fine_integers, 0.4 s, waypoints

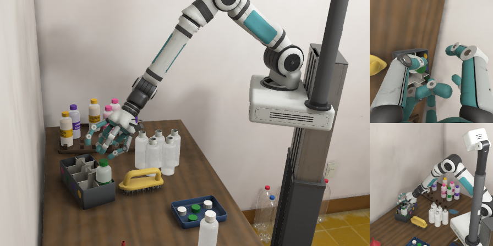R 627 398 187, 39 58 -71, 92 -27 28, 60, tips 0 -29 147, 55 -17 147, 34 46 146, -17 23 146, 20 7 93. Base. Camera 226 1565 854, 11 -90 -41, -99 -15 6
62748,39815,18732,-20916,-17485,-10685,6024,0,-2868,14689,5478,-1748,14708,3362,4620,14641,-1683,2306,14625,2000,664,9323,0,0,0

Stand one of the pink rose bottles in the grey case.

66823,26499,20515,-23061,-15524,-10917,6031,0,-2864,14694,5478,-1755,14721,3330,4572,14627,-1693,2317,14621,2006,665,9296,3,0,0
